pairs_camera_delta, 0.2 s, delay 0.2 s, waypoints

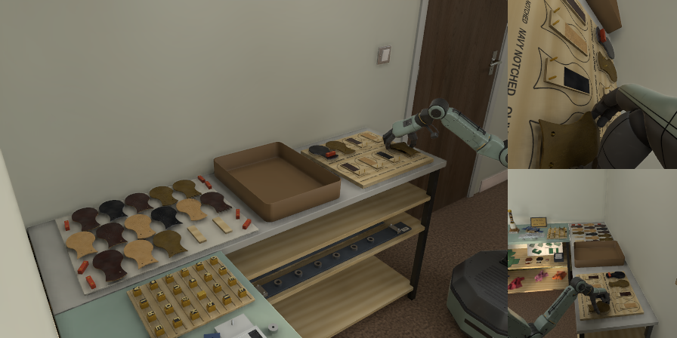R 670 -109 2020, 14 56 81, -98 -4 19, 82, tips 19 6 149, 30 109 150, 8 106 150, -13 49 78. Base. Camera 879, -2 -89 -45

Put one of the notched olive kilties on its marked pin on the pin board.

position x=-1 y=+3 z=+4 rotation rx=-3.0 ry=-0.4 rz=+2.1 grip=-1 thumb thumb_x=+0 thumb_y=+2 thumb_z=+0 index index_x=+0 index_y=+1 index_z=+0 middle middle_x=+0 middle_y=+0 middle_z=+0 ring ring_x=+0 ring_y=+0 ring_z=+0 | base forward=-1 left=+0 turn_left=+0.0
